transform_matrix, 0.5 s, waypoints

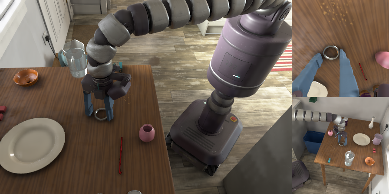R 695 -276 17, 4 11 -99, -42 90 8, 72. Camera 1015 120 702, -55 -38 -75, -63 78 6
matrix: -0.906 -0.421 0.042 0.695 -0.415 0.904 0.106 -0.276 -0.083 0.078 -0.993 0.017; gripper: 0.072

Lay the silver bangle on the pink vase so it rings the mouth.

matrix: -0.906 -0.420 0.044 0.694 -0.414 0.904 0.106 -0.275 -0.084 0.078 -0.993 0.010
